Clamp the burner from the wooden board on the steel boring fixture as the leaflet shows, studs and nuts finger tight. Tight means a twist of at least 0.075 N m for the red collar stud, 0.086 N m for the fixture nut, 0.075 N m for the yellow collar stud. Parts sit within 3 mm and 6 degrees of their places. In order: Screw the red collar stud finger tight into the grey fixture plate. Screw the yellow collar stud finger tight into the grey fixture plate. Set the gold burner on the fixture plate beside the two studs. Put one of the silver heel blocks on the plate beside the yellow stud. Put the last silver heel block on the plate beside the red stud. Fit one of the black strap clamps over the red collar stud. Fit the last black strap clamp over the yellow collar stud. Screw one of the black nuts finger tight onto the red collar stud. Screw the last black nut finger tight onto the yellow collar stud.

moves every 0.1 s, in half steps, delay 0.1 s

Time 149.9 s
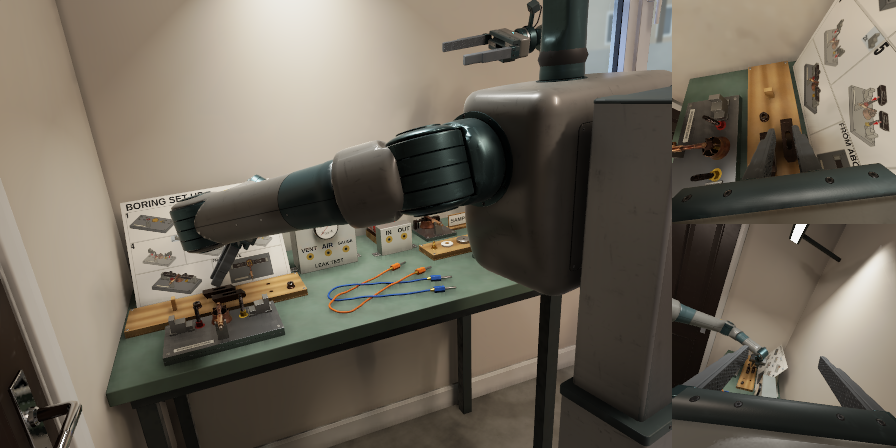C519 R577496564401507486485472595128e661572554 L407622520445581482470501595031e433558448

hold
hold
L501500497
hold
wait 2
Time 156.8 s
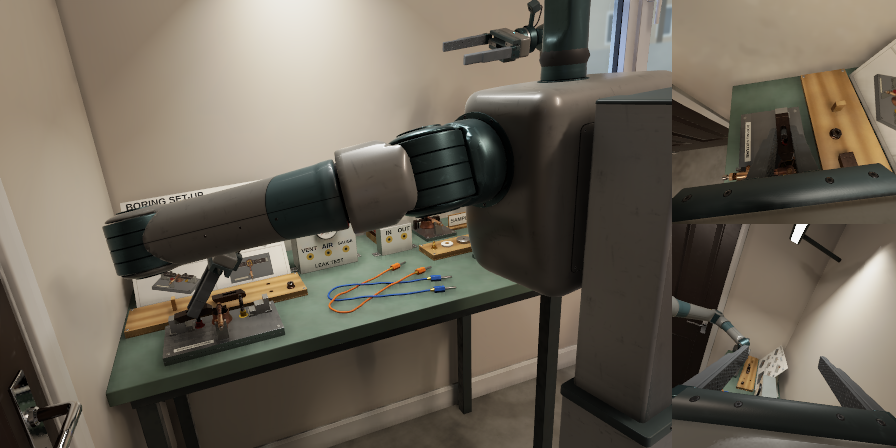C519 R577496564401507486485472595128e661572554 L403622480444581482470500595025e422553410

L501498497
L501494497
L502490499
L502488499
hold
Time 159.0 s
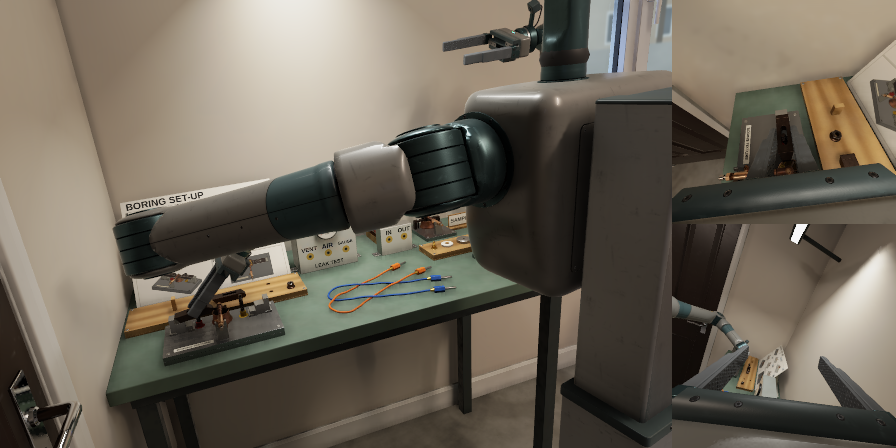C519 R577496563401507486485472595128e661572554 L403622480435573479469499595025e423555414

L501504497
L501498497
L501494497
L501490497
L501488497
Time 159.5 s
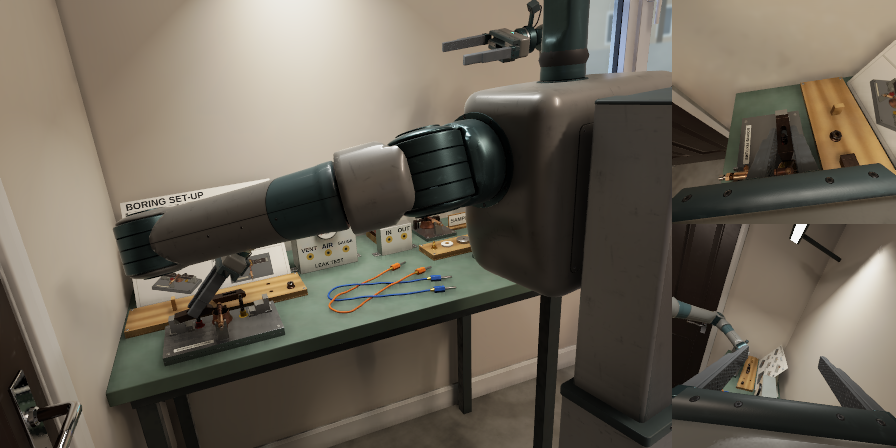C519 R576496564401507486485472595128e661572554 L403622480435573479470500595025e423555414

L501486497
hold
hold
hold
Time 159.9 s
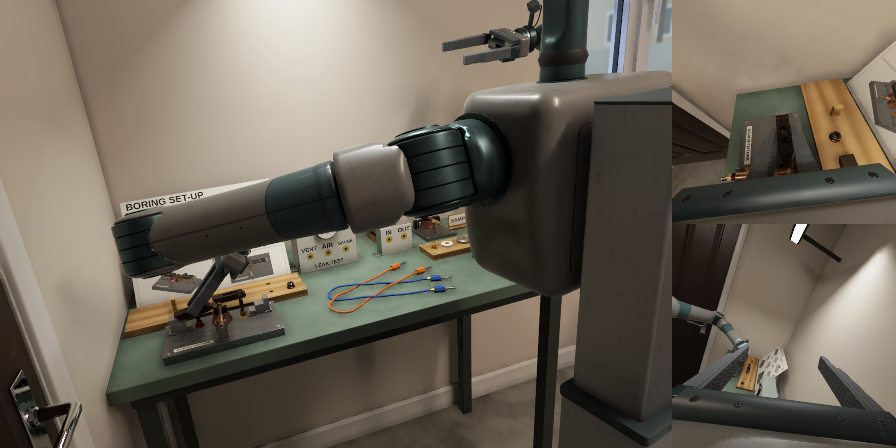C519 R577496564401507487485472595128e661572554 L403620480435573479470500595025e422555414

hold
L501502497496500512500e502496523
L501504497492500524500e504492545
L502508499492500524500
L503510501e504496533
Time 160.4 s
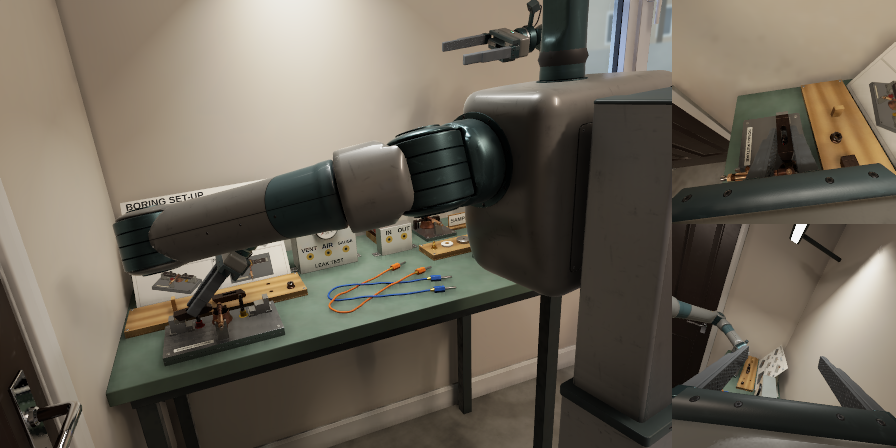C519 R576496564401507487485472595128e661572554 L403621480429567478470500595025e423554418

L502508499e501490521
L501506497e500488511
Le500488511
hold
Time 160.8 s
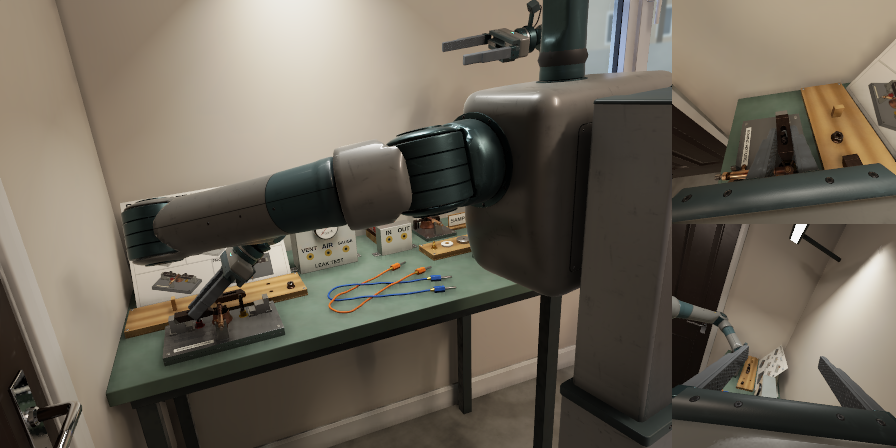C519 R577496564401507486485472595128e661572554 L403623480427564477469499595025e423552420

hold
hold
hold
L501502497500500500510
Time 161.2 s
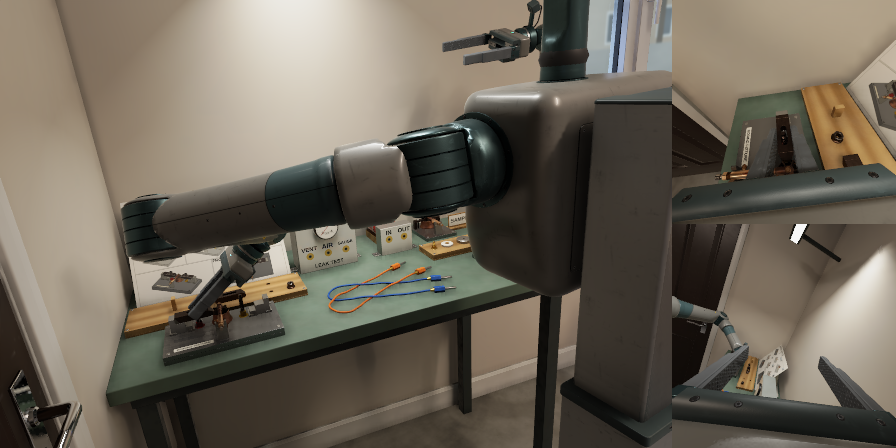C519 R577496564401507486485472595128e661572554 L403623480427564477469499595025e423551421

hold
hold
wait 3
L502492499
L502486499e499484509
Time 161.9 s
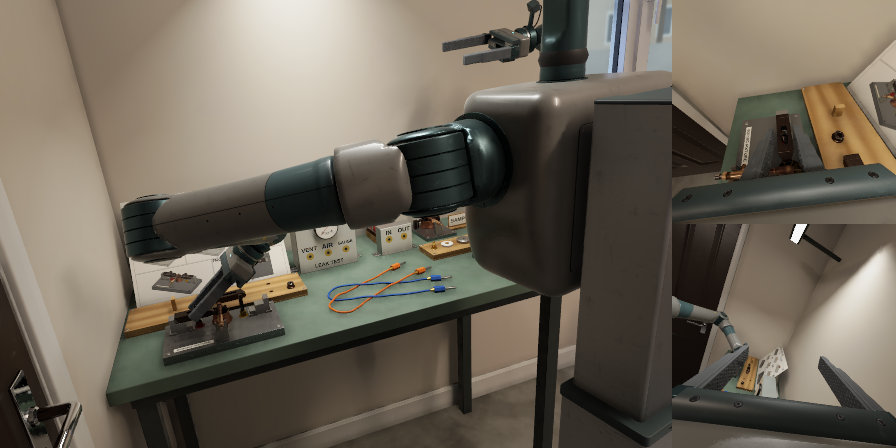C519 R577496564401507486485472595128e661572554 L403623480427564477469500595035e423552421

L502470499e496466508
L501458497e496458506
L500452500499500498500e496454508
L501460504500500496500e497462503
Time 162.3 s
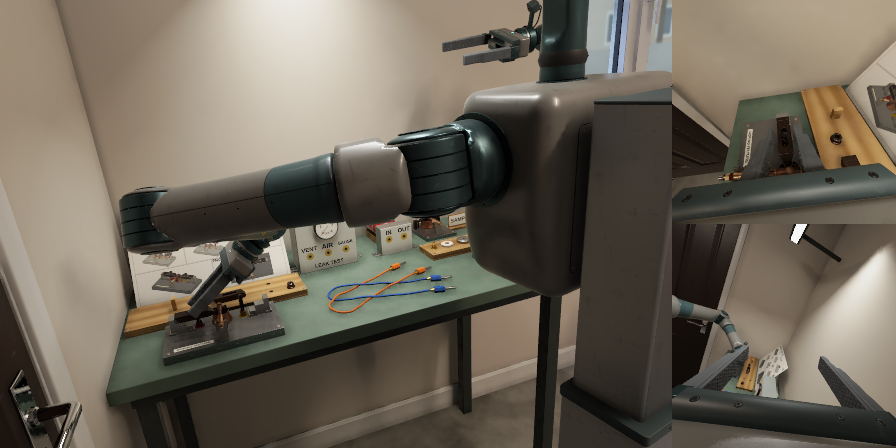C519 R577496564401507486485472595128e661572554 L403618480427564477470499595035e422545421

L507474519505500485500e498468507
L513490534509500473504
L520502554514498458500
L526508569518498446500
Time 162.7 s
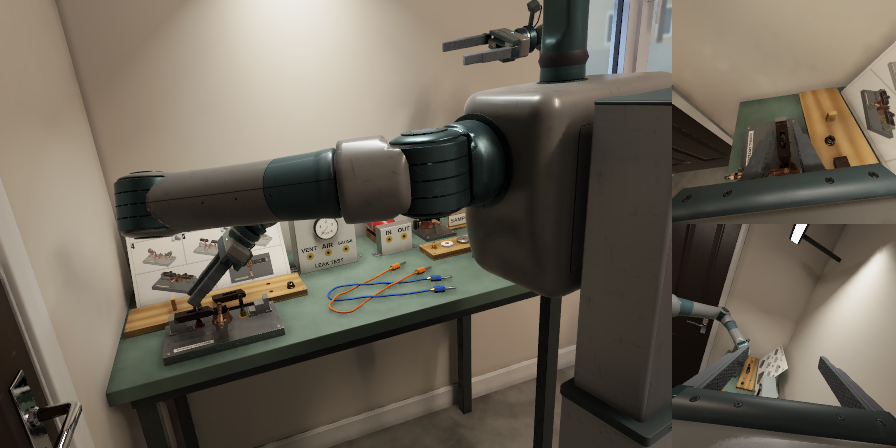C519 R577496564401507486485472595128e661572555 L405615483433571479470500595039e422541421

L533510582523498440500
L534514586523498436500
L535524587523498436500
L535534587524500438500
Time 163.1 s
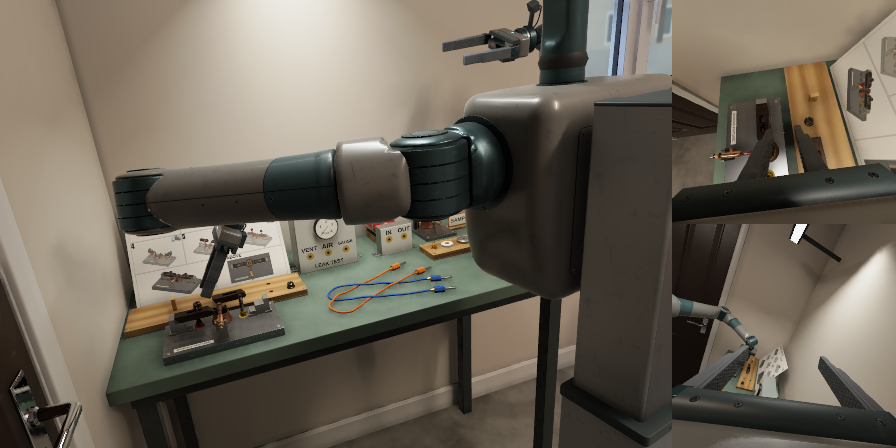C519 R577496564401507486485472595128e661572555 L410617497462592486468501595039e422541423

L532538580524500444500
L528534569522498451500
L519522546515498467500
L512512527509500479500
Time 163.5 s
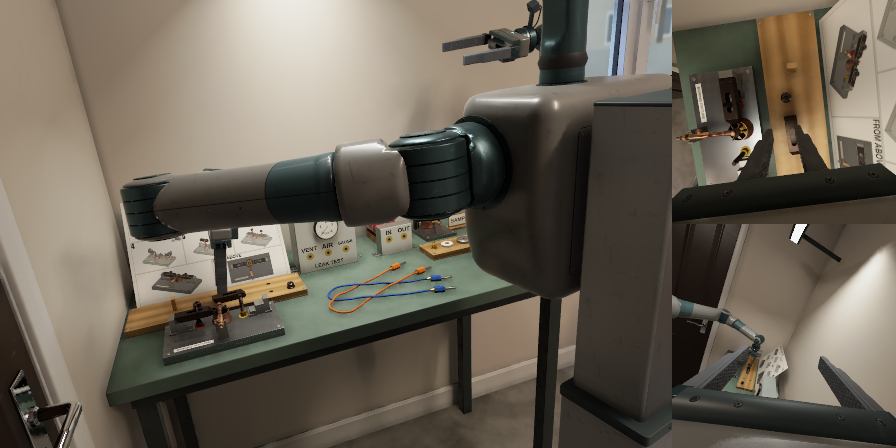C519 R576496564401507487485472595128e661572555 L415623510493600497467500595039e423545427

hold
L505500502503500497500
hold
hold
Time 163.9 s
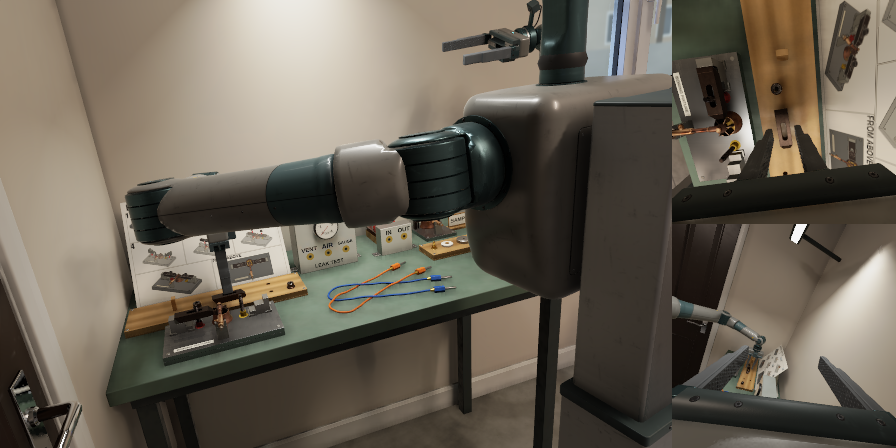C519 R577496564401507486485472595128e661572555 L416624512500600500467500595039e424546427

L501498497500500500500
hold
L499502498
L499512498
L499520498
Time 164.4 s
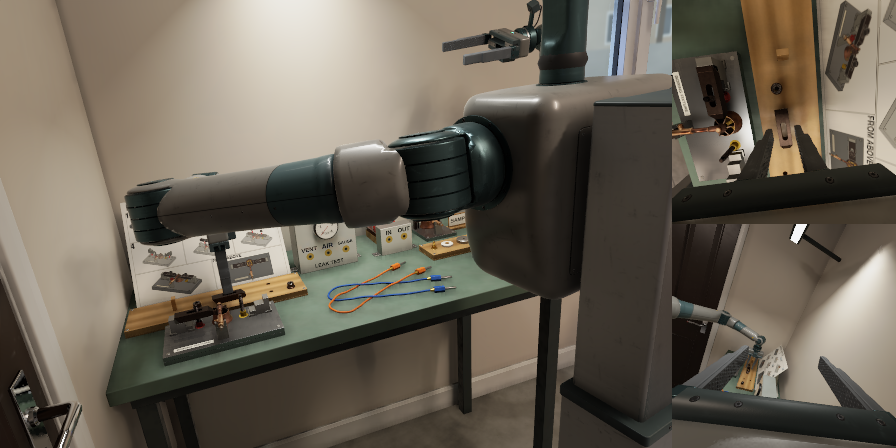C519 R577496564401507486485472595128e661572555 L416625512500600500467500595039e424547427

L501526497
L501524497
L502522499
L502516499
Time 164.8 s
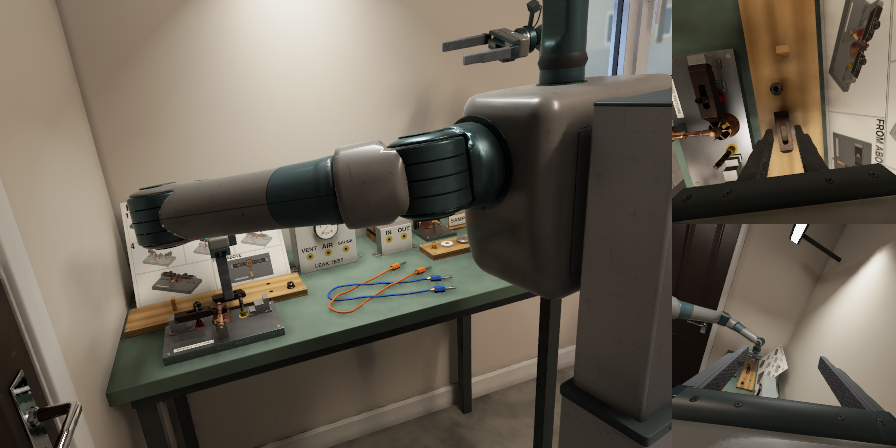C519 R576496564401507486485472595128e661572555 L416629512500600500467500594039e424549428

L502512499
hold
L501502497
hold
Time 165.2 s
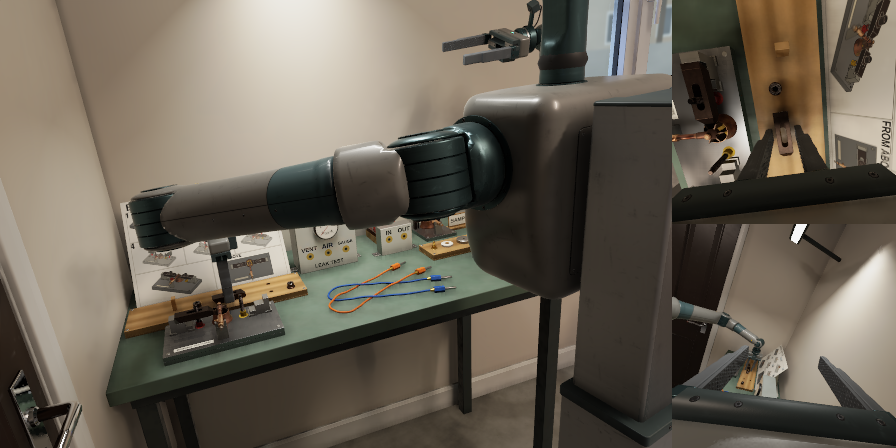C519 R577496564401507486485472595128e661572555 L416631512500600500467500595039e424549428

L501498497500500500461
hold
hold
hold
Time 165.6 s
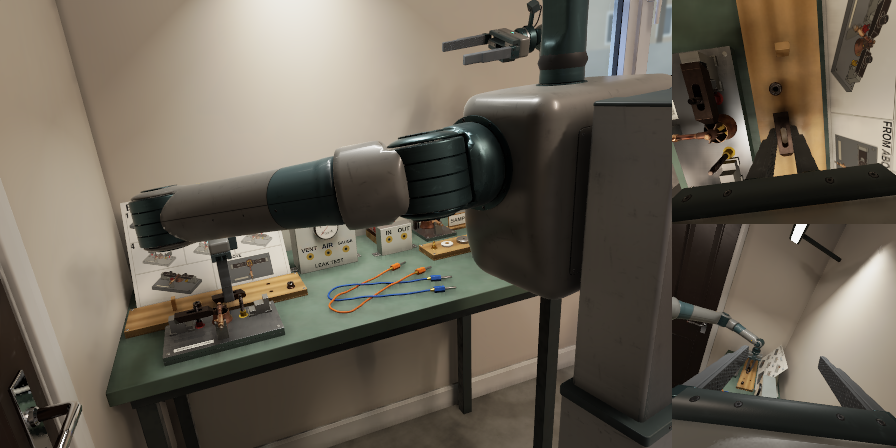C519 R577496564401507486485472595128e661572555 L416631512500600500467500595025e424549428

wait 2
L501494497
L501492497
L502484499
L502478499
L502470499
L501466497
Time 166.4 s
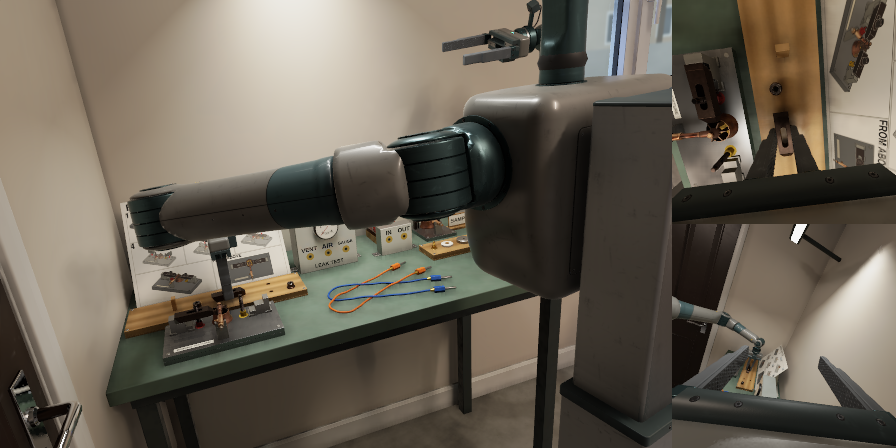C519 R576496564401507486485472595128e661572555 L416628512500600500467500595025e424548428

L502464499
L502468499
hold
hold
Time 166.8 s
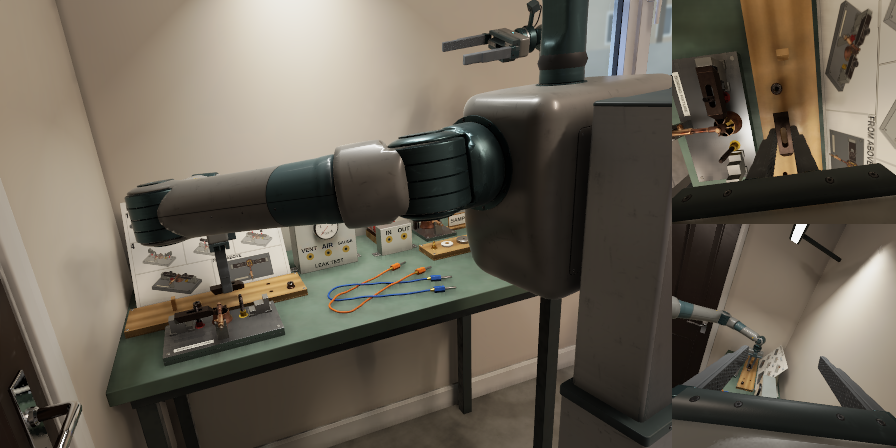C519 R577496564401507486485472595128e661572555 L416624512500600500467500594025e424546427

hold
L499496498
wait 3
L503490497500506500500
L504484494500516500500
L508466488500538500500
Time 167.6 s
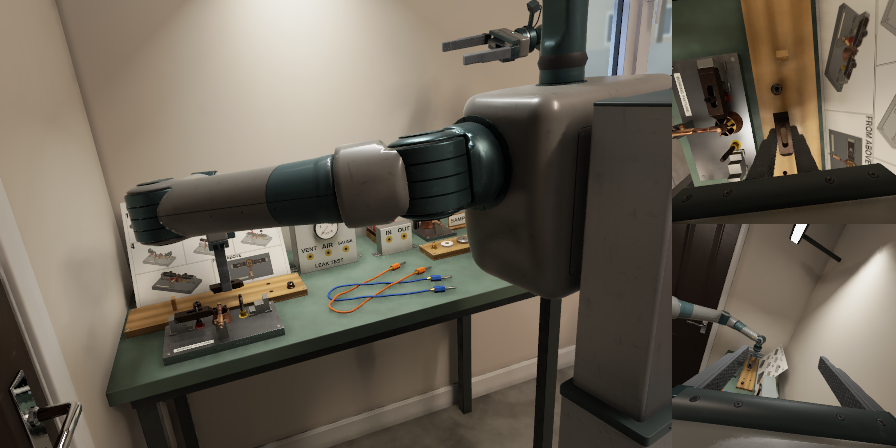C519 R576496564401507486485472595128e661572555 L416623512500600500469500595025e423546427

L515452482500564500500
L518448474500590500500
L523456470500610500500
L524472468500620500500
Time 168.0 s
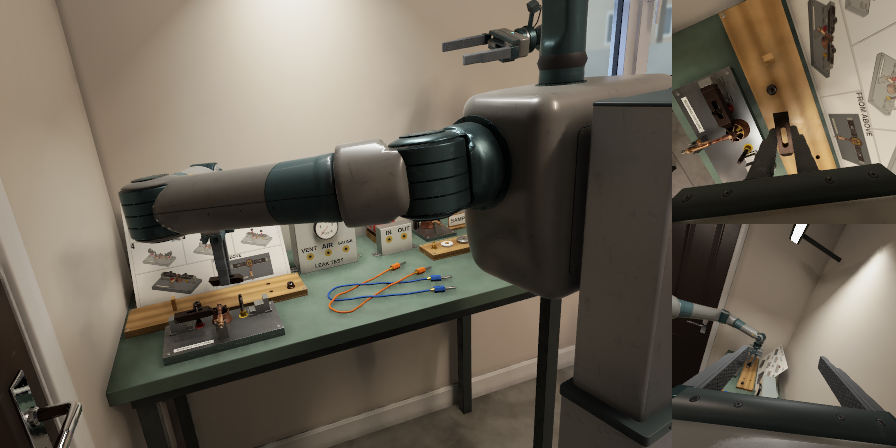C519 R577496564401507486485472595128e661572555 L418617509500600500506500600025e422543423

L524484468500624500500e495490476
L524494468500626500500e496494478
L524496468500626500500e496490478
L525498465500626500500
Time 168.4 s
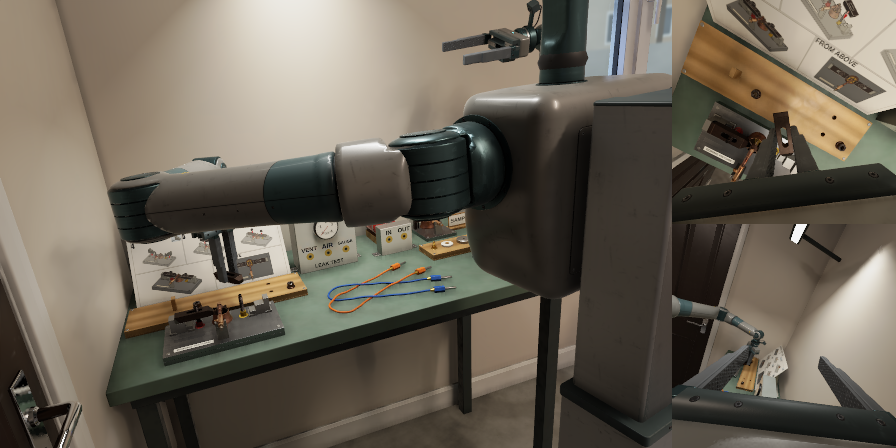C519 R576496564401507486485472595128e661572554 L422614504499600500570500571025e421541418

L525496465499626498500
L524496466499626498500
L524498468500628500500
L524498468500628500500
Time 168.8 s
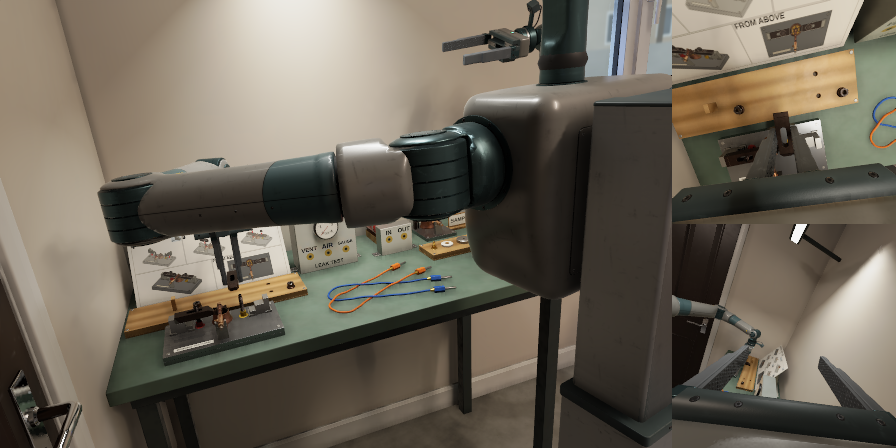C519 R576496564401507486485472595128e661572555 L425614499500600500600500507025e421541413

L526498467500628500500
L526496467500626500500e499494479
L524498468500624500500
L523498470500614500500
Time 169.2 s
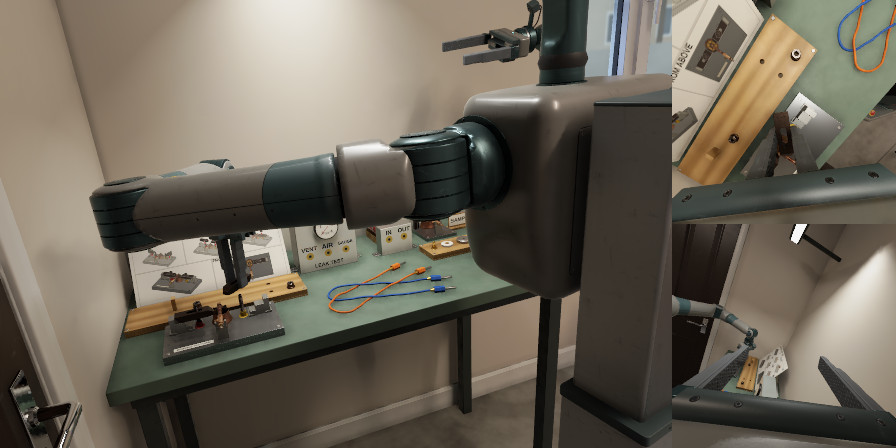C519 R576496564401507486485472595128e661572555 L429615493500600500578500438025e420541407

L520500473500598500500
L514500480500570500500
L508500488499544498500
L506498493
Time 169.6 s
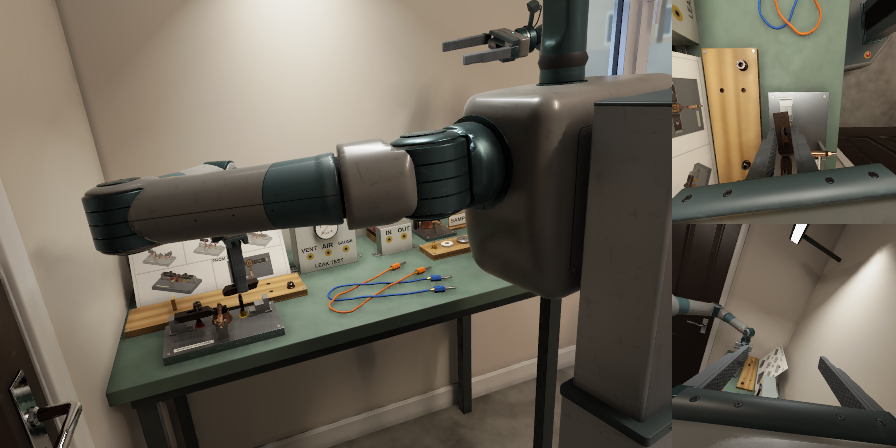C519 R576496564401507486485472595128e661572555 L432615489500600501536501407025e420541404

L503498497
L501496497500502500500
hold
L501496497
L502496499501500502500
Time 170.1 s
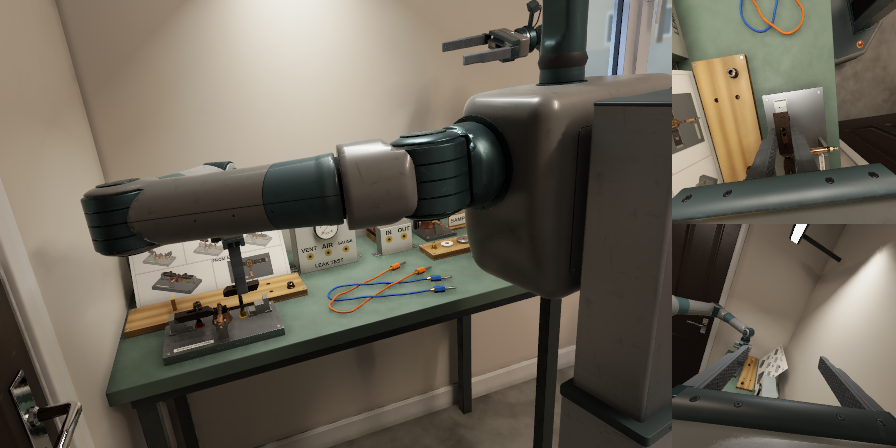C519 R576496564401507486485472595128e661572555 L432615489501600500530500405025e420541404

hold
hold
hold
L501510497
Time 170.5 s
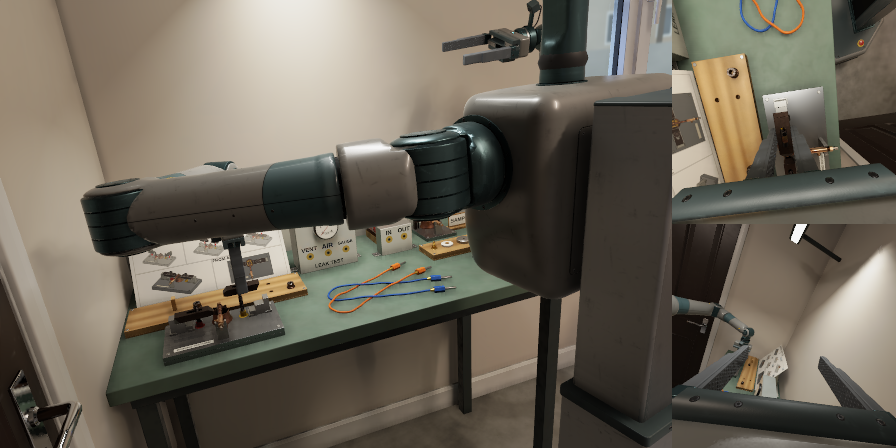C519 R576496564401507486485472595128e661572555 L432615489500600500530500405025e420541404

L502524499
L501536497
L502538499
L501534497
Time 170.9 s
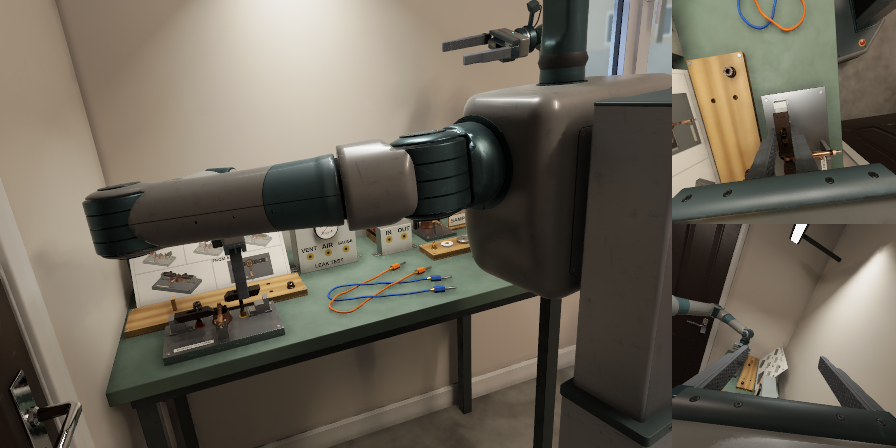C519 R576496564401507486485472595128e661572555 L432620489500600500530500405025e420543405

L502528499
L502518499
L502514499
hold
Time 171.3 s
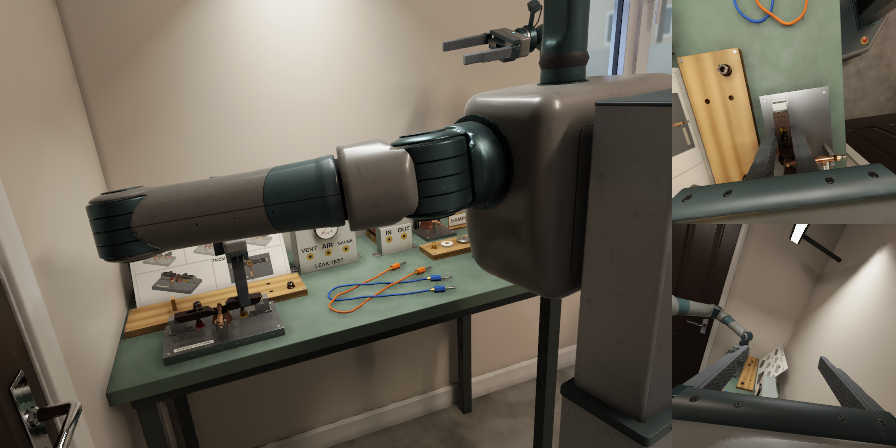C519 R577496564401507487485472595128e661572555 L432624489499600500530500405025e420544405

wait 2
L499502498
L499498498
L499494498
L499490498
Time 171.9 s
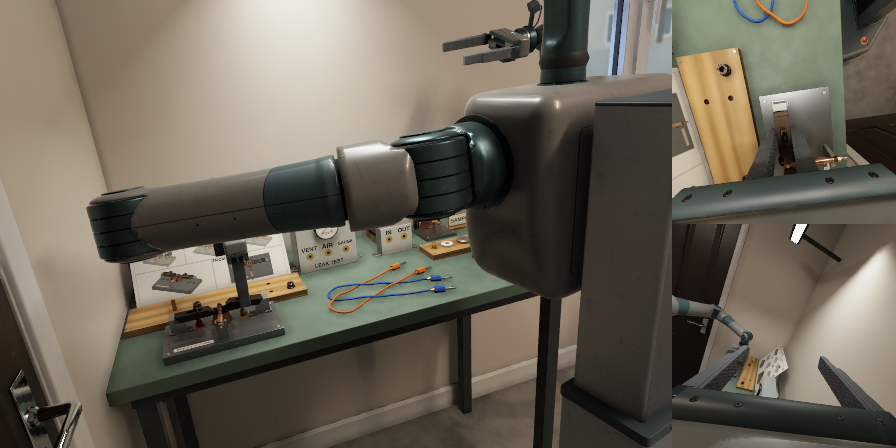C519 R577496564401507486485472595128e661572555 L432624489500600500530500405025e420544405

L501488497
hold
hold
L502494499
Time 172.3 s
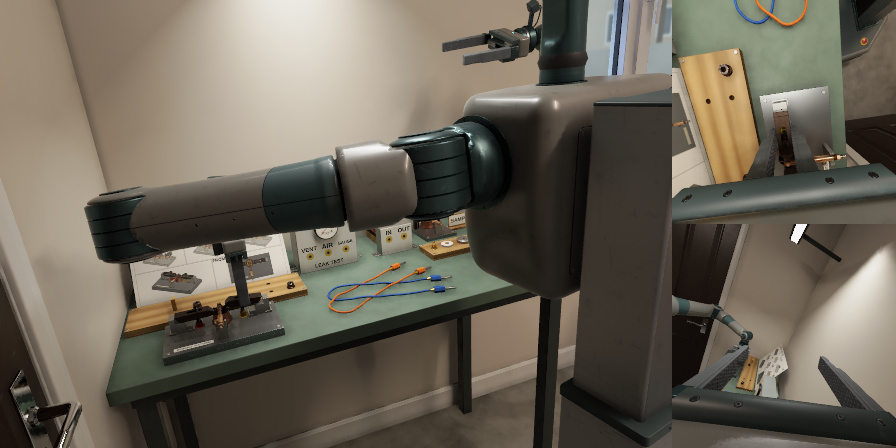C519 R576496564401507486485472595128e661572555 L432623489500600500530500405025e420544405

hold
hold
hold
L501500497
L501504497
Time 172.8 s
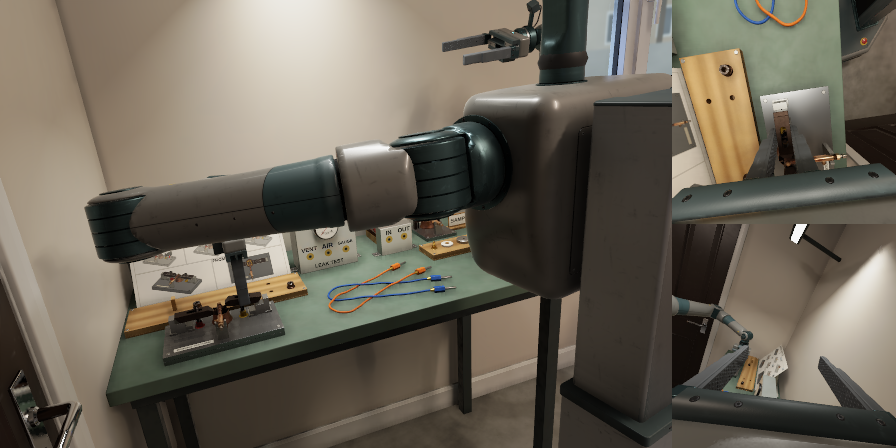C519 R576496564401507486485472595128e661572555 L432622489500600500530500405025e420544405

L501508497
L501508497
L502506499
hold
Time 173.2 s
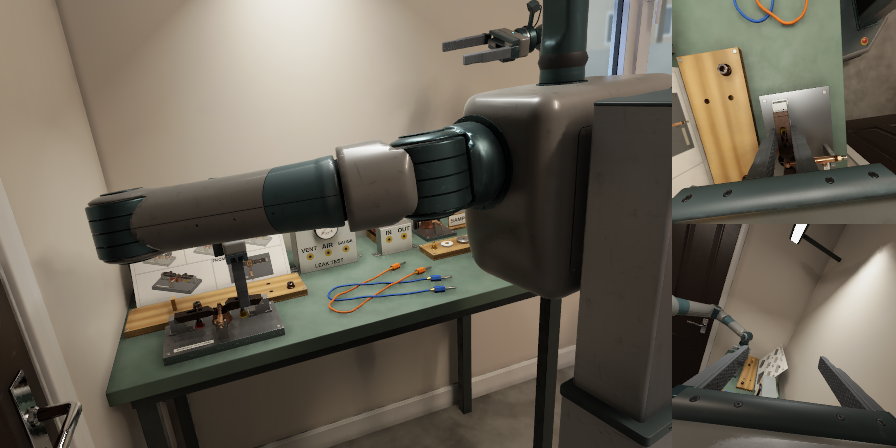C519 R577496564401507486485472595128e661572555 L432624489500600500530500405025e420544405

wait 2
L501500497
L501496497
L501492497
L501490497
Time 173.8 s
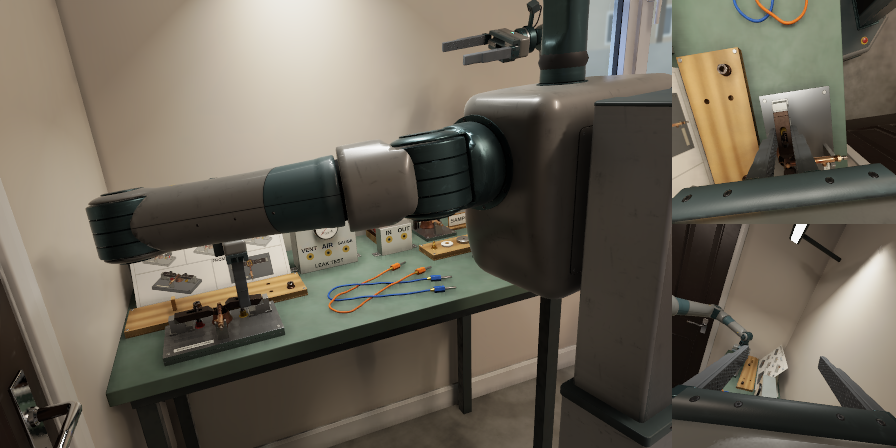C519 R576496564401507486485472595128e661572555 L432624489500600500530500405025e420544405

L501488497e500492504
Le500494504
L502492499
hold
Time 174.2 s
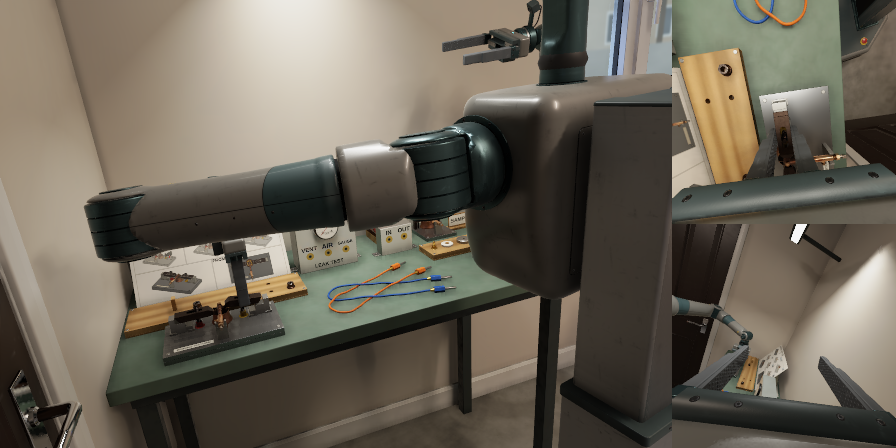C519 R576496564401507486485472595128e661572555 L432623489500600500530500405025e420543405

hold
hold
L501502497
L501504497
L501508497499500498500
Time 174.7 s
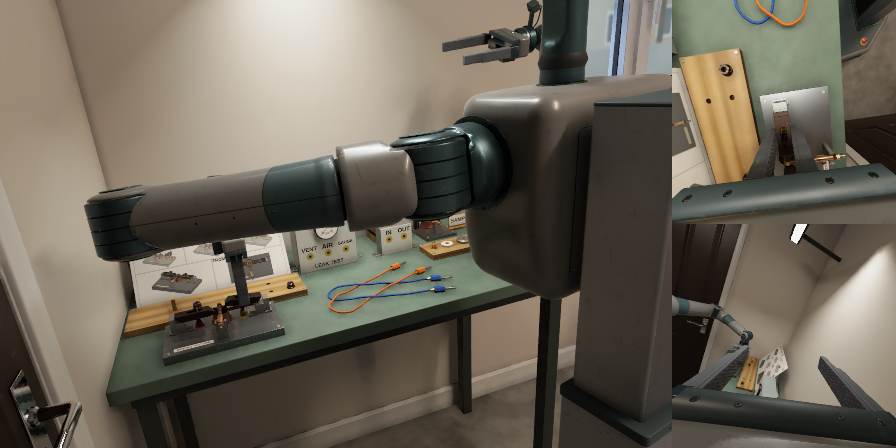C519 R576496564401507486485472595128e661572555 L432623489500600500530500405025e420544405

L500506500
L500506500
hold
hold
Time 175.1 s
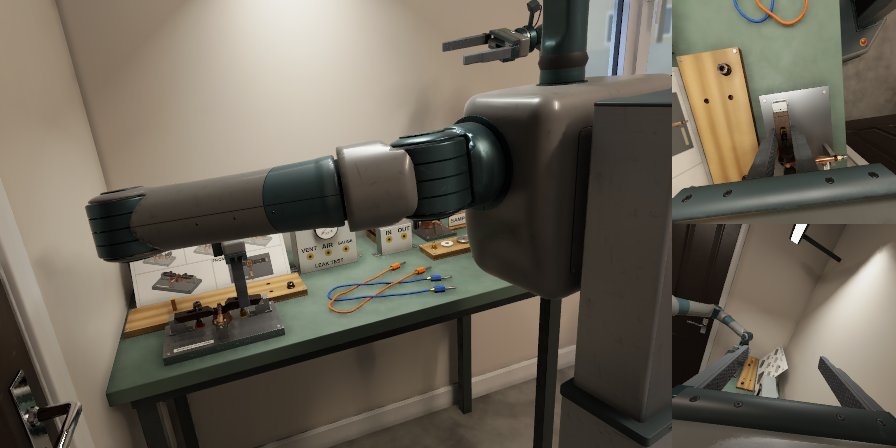C519 R577496564401507486485472595128e661572555 L432624489501600500531499405025e420544405

L501504497502500499500
hold
hold
hold
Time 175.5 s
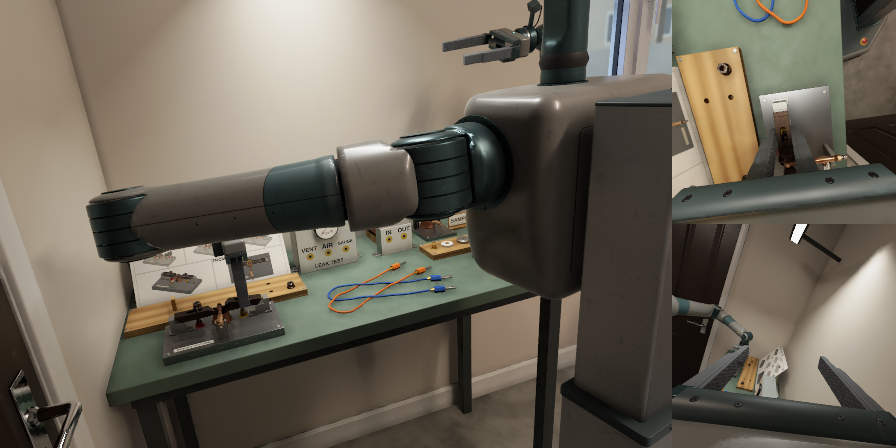C519 R577496564401507486485472595128e661572555 L432624489500600500531500405025e420544405

L501500497
L501496497
L501492497
L501490497
L502488499
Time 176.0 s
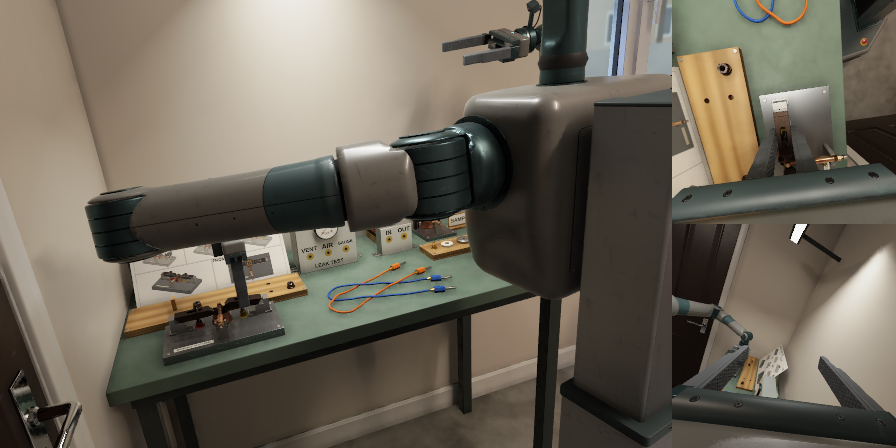C519 R576496564401507486485472595128e661572555 L432623489501600500531500405025e420544405

hold
hold
hold
hold
L504502499504500488500
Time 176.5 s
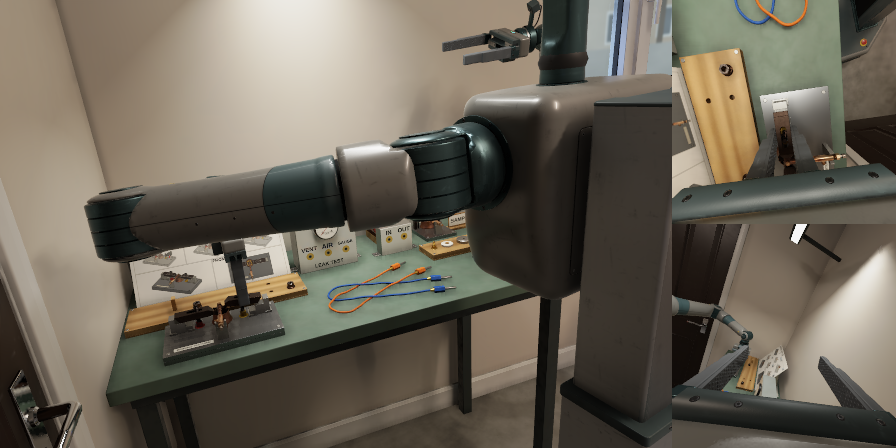C519 R576496564401507486485472595128e661572555 L432623489501600500531500405025e420544405

L504506499507500478500
L504510499508500480500
L502510499
L501514497
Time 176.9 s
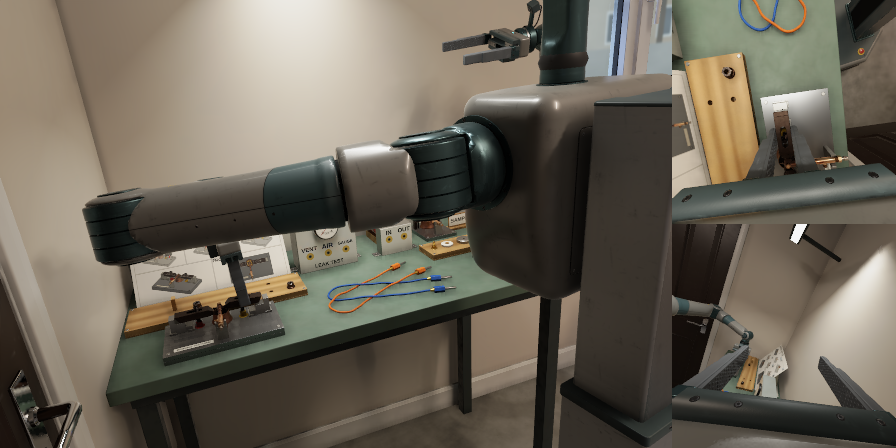C519 R577496563401507486485472595128e661572555 L432623489510599503531500405025e420544403

hold
L501508497
hold
hold
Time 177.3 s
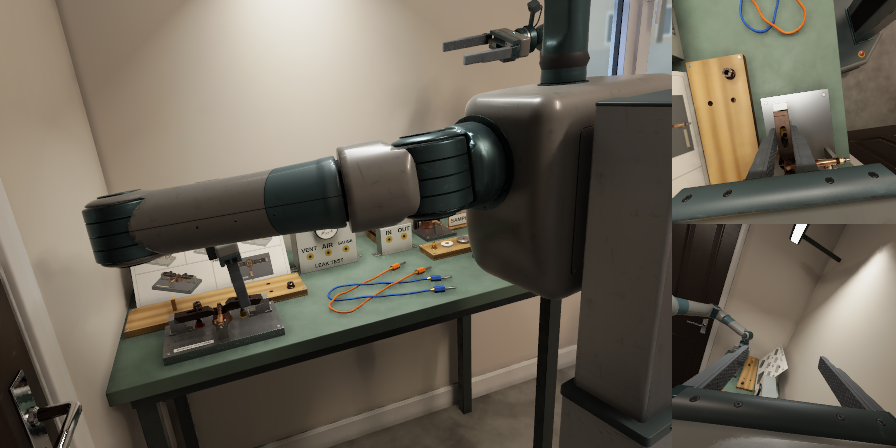C519 R577496564401507486485472595128e661572555 L432624489511599504531500405025e420545402

L501502497
L501494497
L504492499501502497500
L504490499502504493500
L506490498504504492500
L504492499504502492500
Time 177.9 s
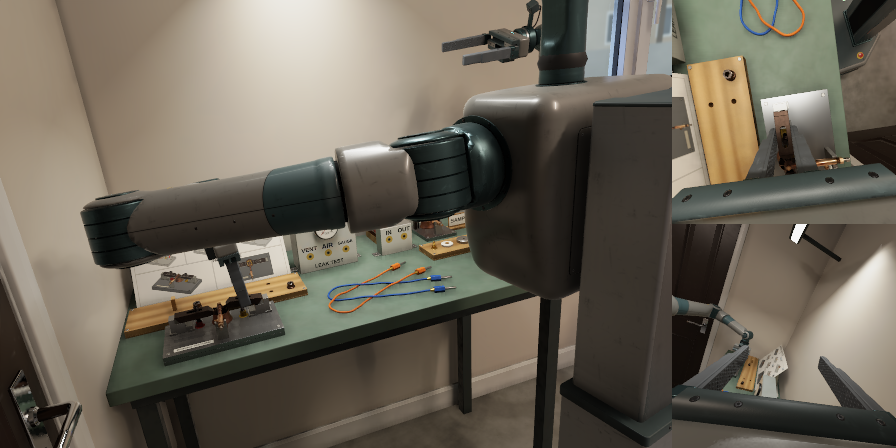C519 R576496564401507486485472595128e661572555 L433623489514599504529500404025e420545402

L504498499504500492500
L502502499502500493500
L502506499502500493500
L502506499504500492500
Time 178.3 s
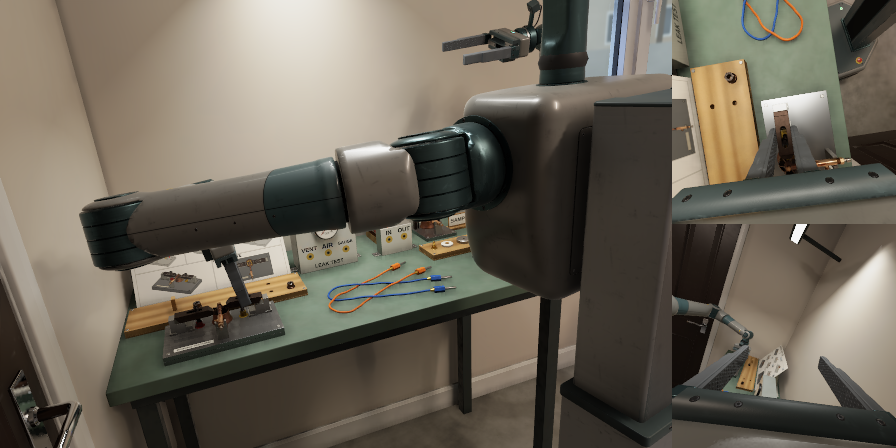C519 R576496564401507487485472595128e661572555 L433623489518598505529500404025e420545401

L501506497
L501504497502500495500
hold
L502500499
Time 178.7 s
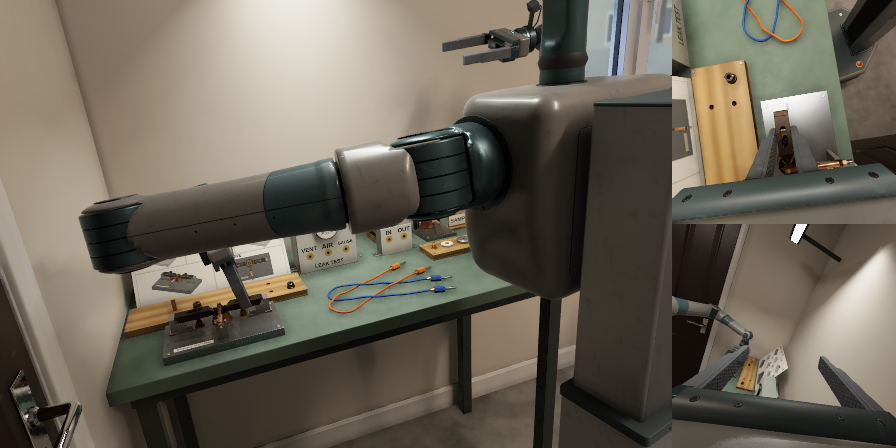C519 R576496564401507486485472595128e661572555 L433625489521597507529500404025e420546400

hold
hold
L501500497500500500510
hold
hold
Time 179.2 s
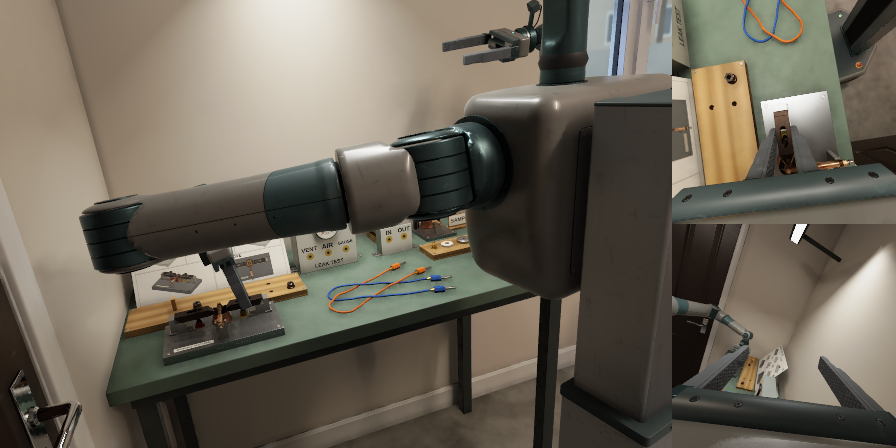C519 R576496564401507486485472595128e661572555 L433625489521597507529500404035e420546400

hold
hold
L502498499
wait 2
L502492499
L501482497
L501458497
L498436501500494500500e498474501
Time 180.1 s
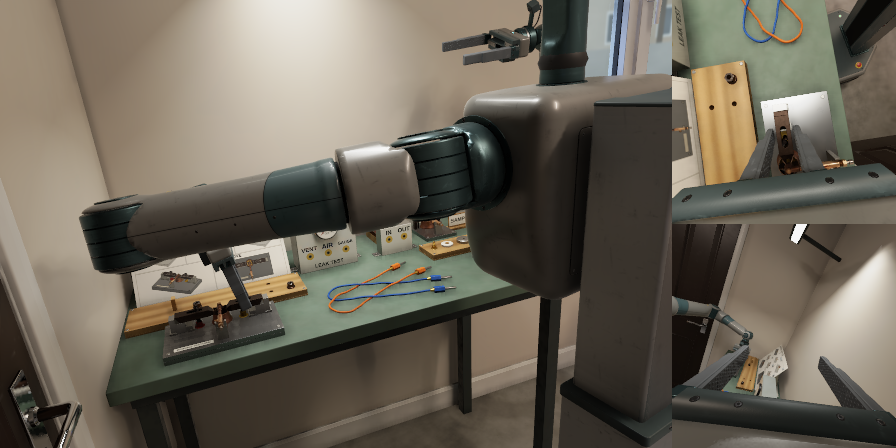C519 R576496564401507486485472595128e661572555 L433624489521597507529500404035e420545400

L488424507499478503500
L474428512498456505500
L455448521495424508500
L438470527493398509500
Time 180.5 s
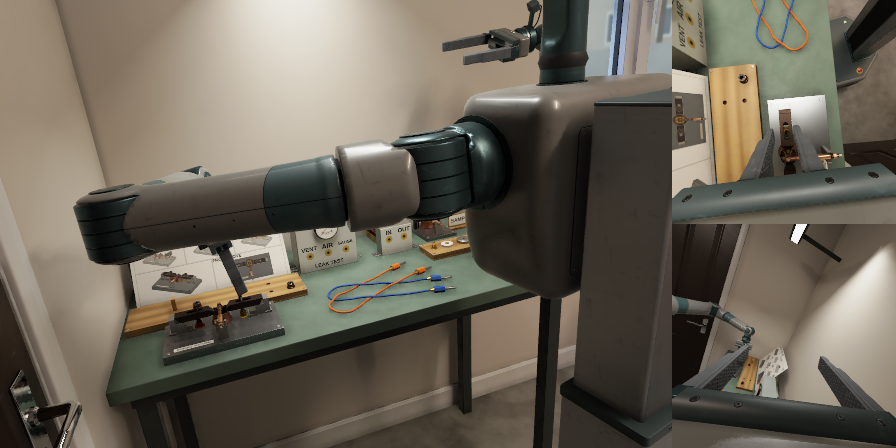C519 R577496564401507486485472595128e661572555 L430612491518598509543500410035e420541399

L425486532490380508500
L419496534490372508500
L418508533488368507500e499494556
L420520532487366505500
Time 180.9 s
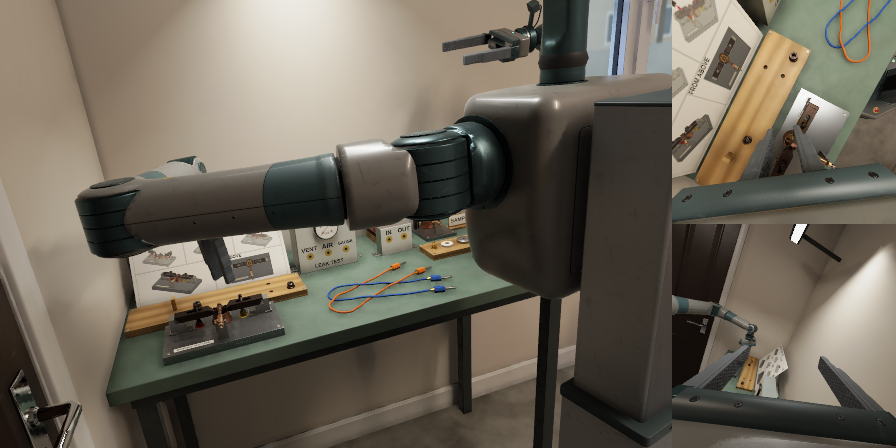C519 R576496564401507487485472595128e661572555 L416610497505599511594499465035e420540404

L421544529486366503500
L425562528485368501500
L431572526487376499500
L440564522490390497500
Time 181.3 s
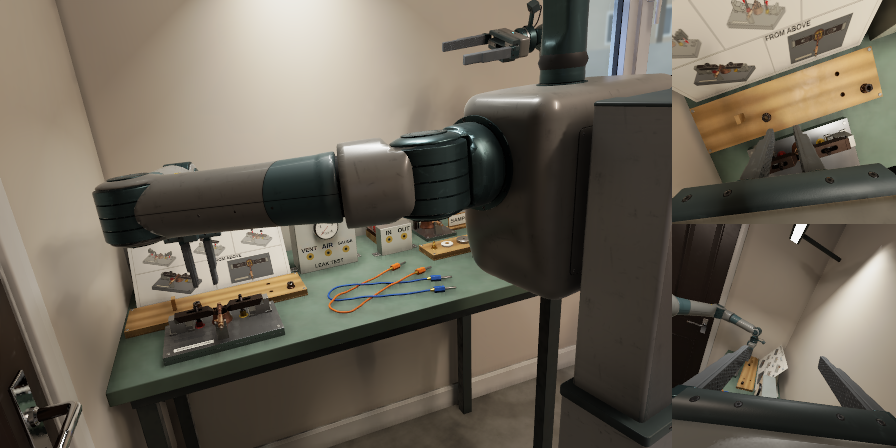C519 R577496564401507487485472595128e661572555 L405618502499600505595499531035e421542417

L457544516493420498500
L474522510497450499500
L491506503498476501500
L497500499500490500500
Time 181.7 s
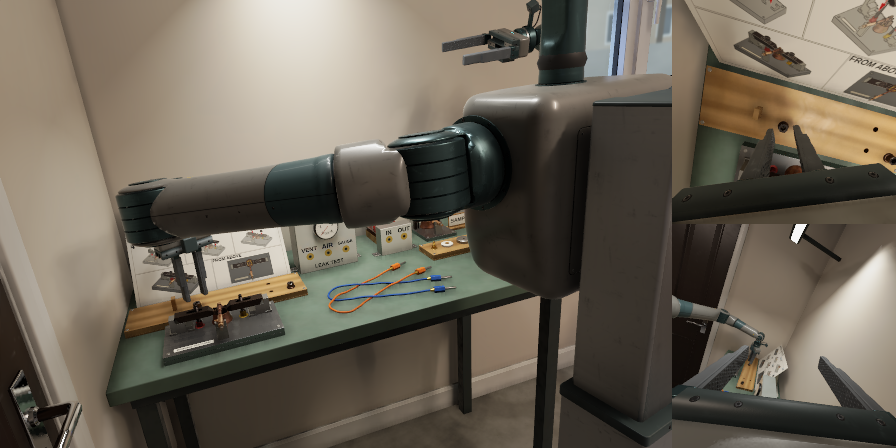C519 R576496564401507487485472595128e661572555 L397625505500600500572500569035e423545424

hold
hold
hold
hold
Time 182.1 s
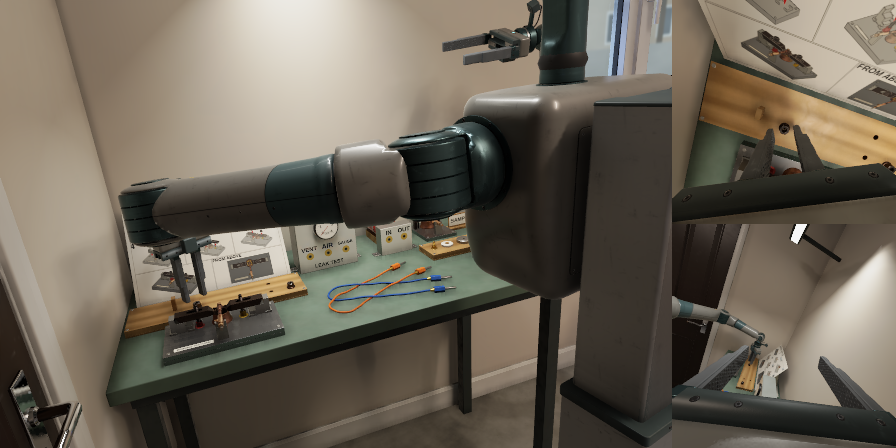C519 R576496564401507486485472595128e661572555 L397625505500600500570500571035e423545424

L502508499500498500500
L502518499500496500500
L502526499
L502526499
L502520499
